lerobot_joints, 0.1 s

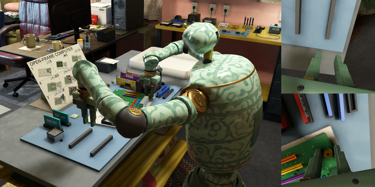R joints 112 41 -99 116 -118 101 -46, 458 -153 869, 0 1 -100, -100 2 0, 25. L joints 147 75 -115 107 -121 129 -109, 437 417 1002, -1 0 -100, -100 6 0, 26. Torso joints 197. Base. Camera -182 1174 1595, 42 -80 -44, -88 -47 2
{"right_j1.pos": 111.6, "right_j2.pos": 40.6, "right_j3.pos": -98.8, "right_j4.pos": 115.6, "right_j5.pos": -117.7, "right_j6.pos": 100.6, "right_j7.pos": -45.8, "right_grip.pos": 22, "left_j1.pos": 147.3, "left_j2.pos": 75.3, "left_j3.pos": -115.4, "left_j4.pos": 107.0, "left_j5.pos": -121.3, "left_j6.pos": 129.0, "left_j7.pos": -108.8, "left_grip.pos": 24, "t1.pos": 196.8, "forward.pos": 0.0, "left.pos": 0.0, "turn_left.pos": 0.0}

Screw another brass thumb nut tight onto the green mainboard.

{"right_j1.pos": 114.1, "right_j2.pos": 40.2, "right_j3.pos": -101.8, "right_j4.pos": 115.4, "right_j5.pos": -115.2, "right_j6.pos": 98.0, "right_j7.pos": -71.9, "right_grip.pos": 22, "left_j1.pos": 147.3, "left_j2.pos": 75.3, "left_j3.pos": -115.4, "left_j4.pos": 107.0, "left_j5.pos": -121.3, "left_j6.pos": 129.0, "left_j7.pos": -108.7, "left_grip.pos": 24, "t1.pos": 196.9, "forward.pos": 0.0, "left.pos": 0.0, "turn_left.pos": 0.0}
